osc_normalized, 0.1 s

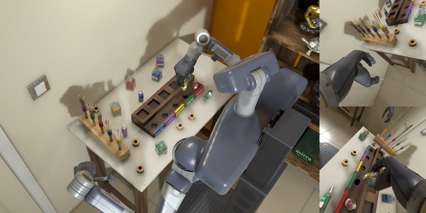R 414 -217 145, 1 -1 -100, 8 100 -1, 20, tips 15 29 124, 23 65 125, 6 64 125, -10 42 56, -22 42 51. L 383 418 143, 1 -1 -100, -77 64 -1, 43, tips 15 -18 124, 24 -76 125, 6 -76 125, -10 -40 66, -22 -39 60. Base. Camera -169 692 1382, 38 -47 -80, -77 -64 1

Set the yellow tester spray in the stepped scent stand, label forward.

[-0.008, 0.085, -0.041, 0.000, 0.002, 0.254, 0.88, 0.000, 0.000, 0.000, 0.000, 0.000, 0.000, 0.000, 0.000, 0.000, 0.000, 0.000, 0.000, 0.000, 0.000, 0.000, 0.000, 0.000, 0.000, 0.000, 0.000, 0.000, 0.11, 0.000, 0.000, 0.000, 0.000, 0.000, 0.000, 0.000, 0.000, 0.000, 0.000, 0.000, 0.000, 0.000, 0.000, 0.000, 0.000, 0.000, 0.000]
